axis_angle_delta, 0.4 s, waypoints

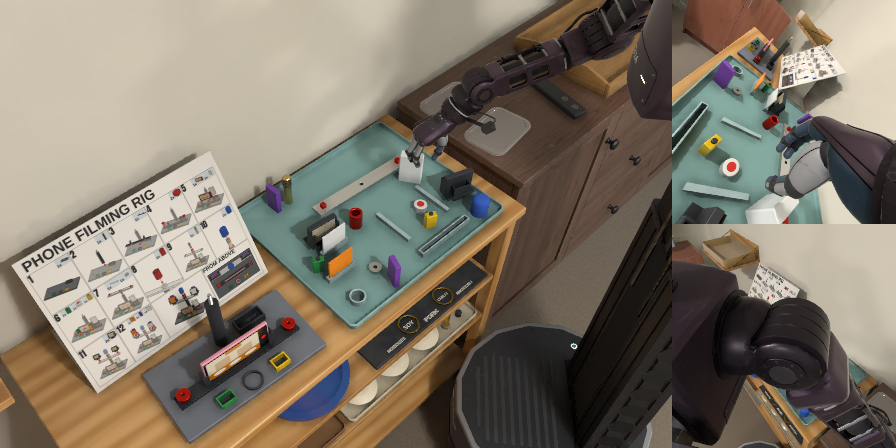R 410 -223 144, 8 -5 -100, 88 48 5, 31, tips 12 18 105, 20 61 106, 5 61 105, -8 34 55, -17 33 50. Base. Camera 466 877 1184, 9 -65 -76, -99 -12 -1

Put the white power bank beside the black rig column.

position: 2.2 -5.5 0.8; rotation: 0.13 0.10 -0.99 23.9; gripper: 6.7; thumb: 0.1 -1.8 0.0; index: 0.0 1.8 0.0; middle: 0.0 1.9 0.0; ring: 0.0 0.0 -0.1; little: 0.0 0.0 -0.1
base: 0.0 0.0 0.0
